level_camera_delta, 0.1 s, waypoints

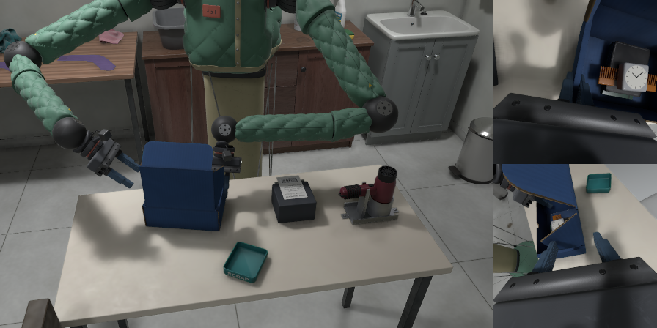R -328 776 988, 76 65 -9, -9 -2 -100, 68. L -73 905 1060, -4 87 -49, -100 0 9, 9. Base. Camera 964, 0 60 80, 100 0 0

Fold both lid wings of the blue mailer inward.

R520500502500500500495 L501501500499500500491 B500500500
